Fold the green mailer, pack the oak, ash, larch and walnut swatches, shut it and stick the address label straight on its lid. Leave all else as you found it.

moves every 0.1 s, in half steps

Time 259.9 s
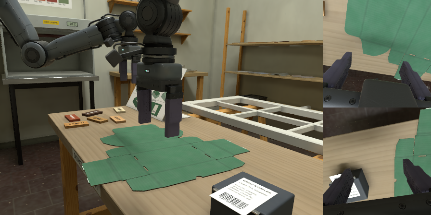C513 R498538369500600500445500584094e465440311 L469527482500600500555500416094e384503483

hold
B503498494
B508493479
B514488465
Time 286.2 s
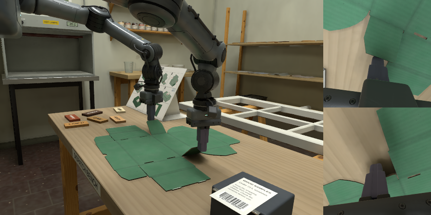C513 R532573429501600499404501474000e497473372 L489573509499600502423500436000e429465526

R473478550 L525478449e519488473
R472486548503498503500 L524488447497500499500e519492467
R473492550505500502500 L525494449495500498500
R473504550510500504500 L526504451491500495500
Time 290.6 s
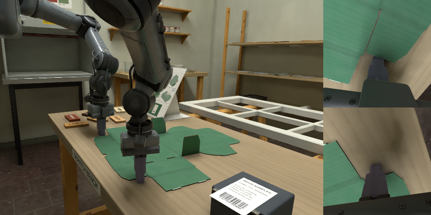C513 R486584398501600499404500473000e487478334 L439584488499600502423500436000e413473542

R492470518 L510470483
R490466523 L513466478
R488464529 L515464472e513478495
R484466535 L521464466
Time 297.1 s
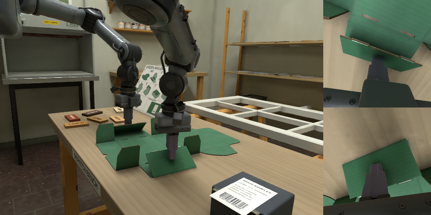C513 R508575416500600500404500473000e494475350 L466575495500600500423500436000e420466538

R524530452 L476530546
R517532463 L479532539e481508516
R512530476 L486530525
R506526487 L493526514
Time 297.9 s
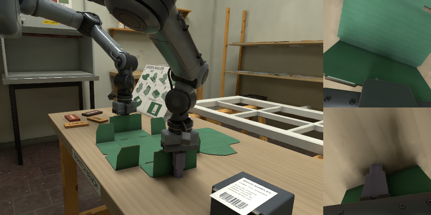C513 R513585407500600500404500473000e492478347 L460585505499600500423500436000e416469541

R491494516 L509496484
R494484511 L506484487
R493470516 L509472484
R492462518 L512464482
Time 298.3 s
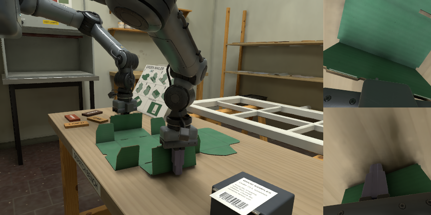C513 R512581407501600499404500474000e492477347 L461582504499600502423500436000e416468541

R489456526e507478501 L513464478
R484454535 L512468476
R480456542 L514472475
R474464549 L514478475
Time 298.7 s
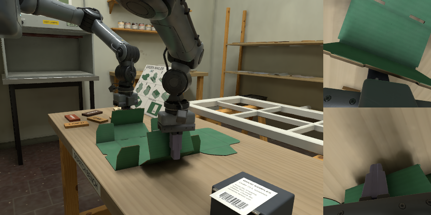C513 R510571412501600499404500473000e494473348 L462575502499600502423500436000e417464541

R471478557 L512484476
R469494558 L510486477
R473516545 L513480473e516484487
R482534531 L519474467e519480484
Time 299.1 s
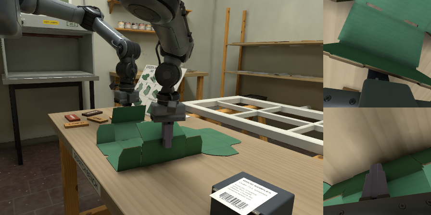C513 R504570423500600500404500473000e495474356 L464571497500600501423500436000e419462539

R491536516 L522480459
R496536506 L524494454
R496514501 L524518452
R502498495 L521536457
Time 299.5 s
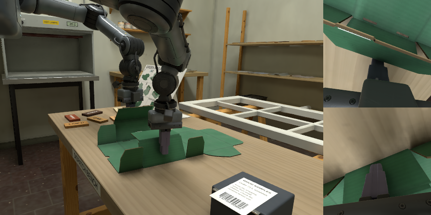C513 R503576426500600500404500473000e495477359 L469570489500600500423500436000e425463533

R513494478 L500534494
R522498459 L476528538
R524508452 L469520556
R524518454e494492464 L473518552
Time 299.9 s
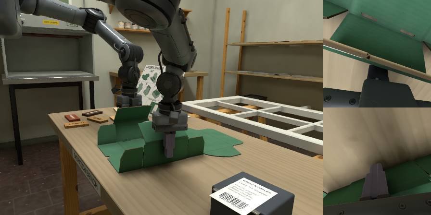C513 R507576418500600500404500473000e494476352 L466576493500600500423500436000e422466536

R527524450 L476522548
R527520450 L476520548e476498525
R521494457 L477494544
R514466464 L485466538
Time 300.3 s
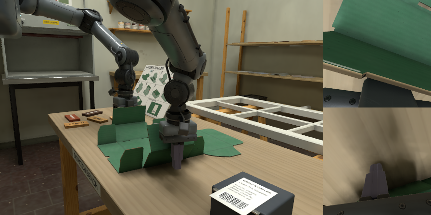C513 R511579409500600500404500473000e493475346 L462579503500600500423500436000e416465542

R482454466 L518454534
R445452464 L549454532
R424452461 L565454532
R419452464 L570452534500500500540
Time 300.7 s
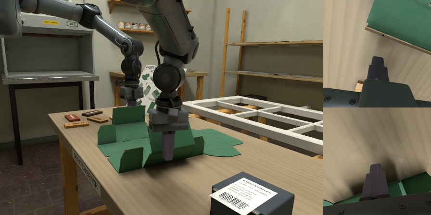C513 R504569401500600500404500473000e489470334 L468569510500600500423500436000e416459543

R413458481 L576454528500498500540
R408466501e497486488 L578460512500496500540e544482459
R408482528e520484529 L574476479500494500540e553488444
R412496550e538484567 L569492451502492499540e557504432
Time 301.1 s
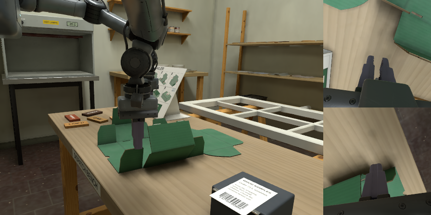C513 R485560398501600501404501473000e489466331 L484560514500600500424500435015e425455534

R415502562e542492593 L565504435502492499540
R420504563e538494601 L559508431500492500532
R430504552e530490596 L547508440500492500500
R447502539e519488581 L537504453502494499500
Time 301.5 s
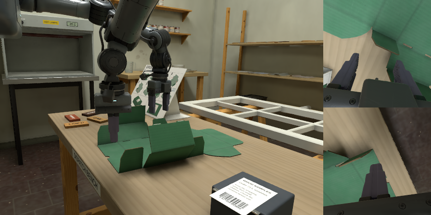C513 R467561411500600500404500473000e497464353 L498561500499600500428499430068e435459517

R472502522 L520502475500496500500
R492500507
R498500501 L500502500
hold
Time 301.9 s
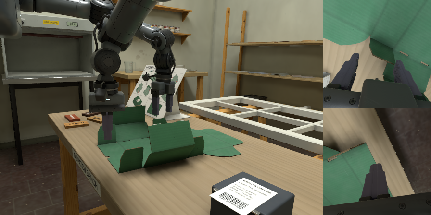C513 R461561415500600500404500473000e498464358 L501561496499600500430500428068e437460513

R497502503500498500500
R484512526500494500500 L504504494
R470522553500490500500 L509510490
R457530575500488500500 L510518487502498499500
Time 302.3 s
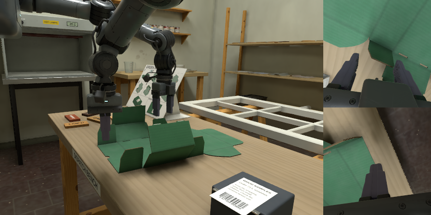C513 R459563419500600500404500470000e498467367 L502562494499600500430499428068e438462511

R448534585500486500500 L508522488
R445536589500484500500 L505526491
R445536589502484499500e470532609 L503528497
R450536585502486499500e464528598 L501530497
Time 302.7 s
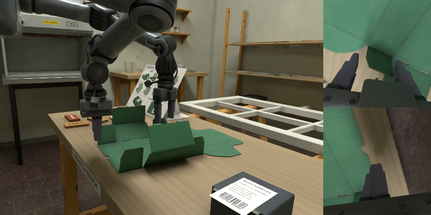C513 R447571440500600500409500459000e494475392 L504568492500600501431500428068e439466506

R457538575500488500500e462530582 L499530498
R473542550501492502500e470530549 L500528500
R490544523 L500524500
R503536507502498499500 L501518497
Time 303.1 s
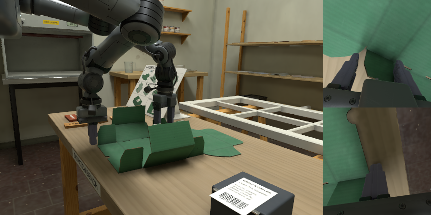C513 R440581452500600500412500453000e487481404 L503574492500600501431500428068e439470503

R505526502 L502512499
R507516506 L497508499
R509510505 L492506497
R510506503 L490504496
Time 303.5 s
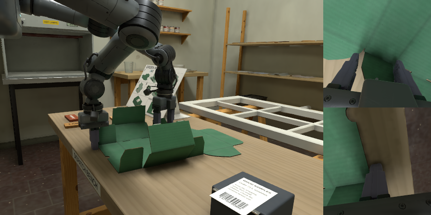C513 R441585453500600500412500452000e486483404 L503576491500600501431500428068e439471503

R510504504 L487500494
L488490492
L486480491
L482472488
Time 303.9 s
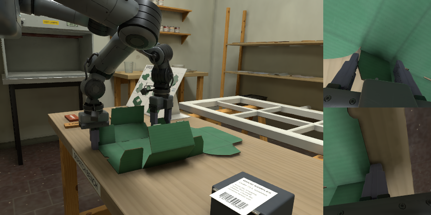C513 R441585453499600500412499452000e486483404 L500574490500600501431501428069e438469508

L478470483498500501500
L469470476
L459472473
L451480470
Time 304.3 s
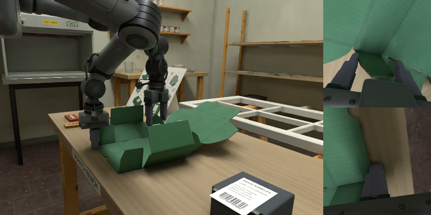C513 R441585453499600500412499452000e486483404 L495568487501600501431502428070e435464516

L449488471
L449496469e492494518
L447508470e490500517
L446520472e492514512
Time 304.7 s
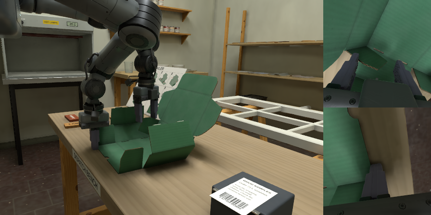C513 R441585453499600500412499452000e486483404 L485564480502600501431502428069e433462521

L449528475e494520507
R516496507 L466530486
R521488509 L486528497
R519478510
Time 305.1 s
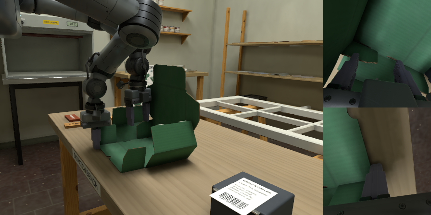C513 R443584454499600500412499452000e487482403 L479567477503600502431503428068e432464522

R514470509 L491520499
R516470509
R516474509
R500494500
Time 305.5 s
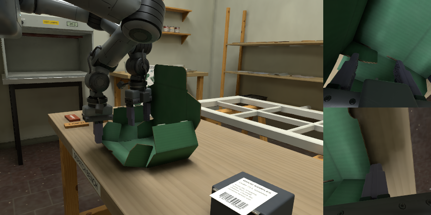C513 R444579454499600500412499452000e488479403 L479567477503600502431504428069e432464522

R486518493
R484532491
R489534494
R500520500
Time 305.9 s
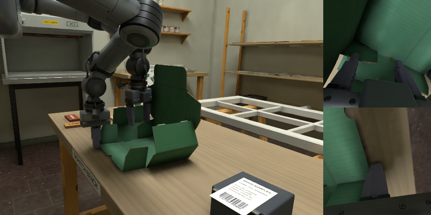C513 R442584453500600501412500452000e486483403 L479567477503600502431503428069e432464523

R510506504e501494504
R511492506502500495500
R509478505506500489500
R514468507513500478500
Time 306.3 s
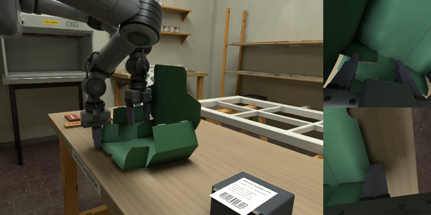C513 R444583454502600501412503452000e487482404 L479567477503600502431504428069e432464523

R517462510519502467500
R525460514529502465500
R533460517538502465500
R540464519542506466500
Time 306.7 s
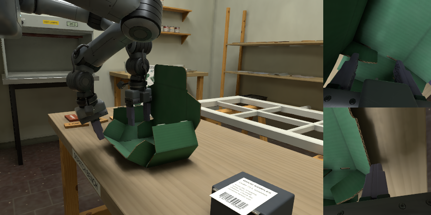C513 R447576456524595518416530455000e487478406 L479567477503600502431504428069e432464523

R541470522546508469500e504496494
R541478522539508474500e505496496
R538484519530506479500e502492499 L488518498495500509500
R535494518522506485500e502480510 L487512499490506513500
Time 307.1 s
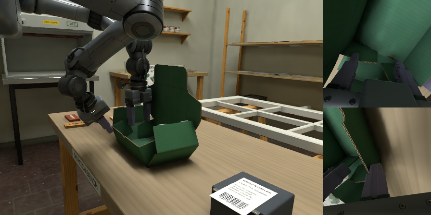C513 R454570461544579543423557472000e488477406 L479567477503600502431503428069e432464523

R532502515515504490500e500472517 L486506502486514519500
R522504511509504494500e502480514 L483504505488532518500
R508504503504502499500e500492504 L481506507492548512500
R502502499e500498500 L483512507500544500500
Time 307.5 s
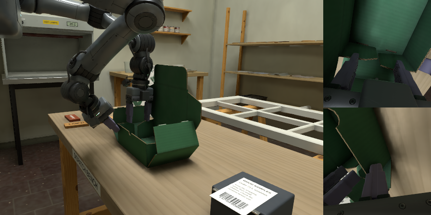C513 R459570463549571550426565480000e488473408 L477566479495600496417493445069e432462523

L488518503506528489500
L492516497505510491500
L491518495502496499500
L491518493
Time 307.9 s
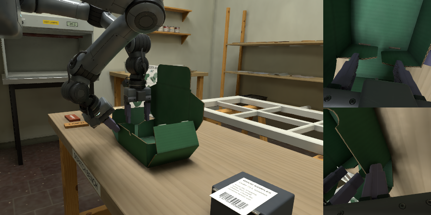C513 R460570464549571550426565480000e488473408 L477566479501600500411501454068e431461525

hold
L491518493499498503500
hold
hold
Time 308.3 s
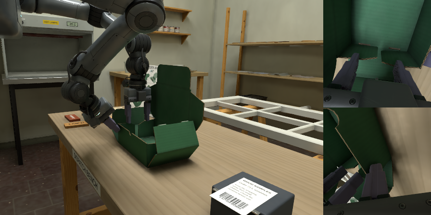C513 R460570464549571550426565480000e488473408 L477566479501600500412501453068e431461524

R494492470489492500540
R492482438477482503540
R498480410468472502540
R508482397468464500540e534404452
